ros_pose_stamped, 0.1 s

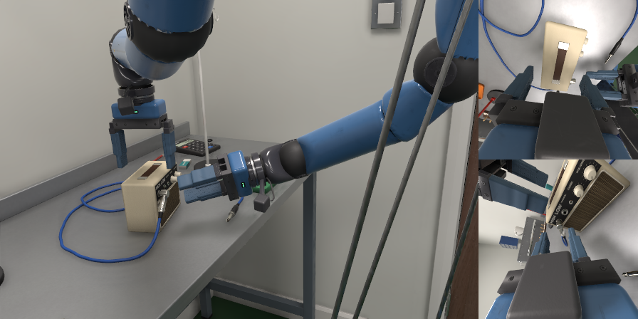R 519 10 892, 56 81 -20, 36 -45 -82, 40. L 610 45 939, 0 0 -100, -78 -63 0, 94. Base. Camera -123 407 1206, 73 -60 -33, -65 -76 -5
right_pose: {position: {x: 0.5190, y: 0.0105, z: 0.8918}, orientation: {x: -0.773, y: 0.009, z: -0.356, w: 0.525}}
right_gripper: {position: 0.0401}
left_pose: {position: {x: 0.6101, y: 0.0454, z: 0.9385}, orientation: {x: -0.902, y: 0.431, z: 0.002, w: 0.000}}
left_gripper: {position: 0.0940}
base: {forward: 0.0000, left: 0.0000, turn_left: 0.000}

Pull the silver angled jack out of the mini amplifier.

right_pose: {position: {x: 0.5284, y: 0.0214, z: 0.8875}, orientation: {x: -0.775, y: 0.005, z: -0.358, w: 0.521}}
left_pose: {position: {x: 0.6106, y: 0.0432, z: 0.9192}, orientation: {x: -0.902, y: 0.431, z: -0.002, w: 0.001}}
left_gripper: {position: 0.0840}
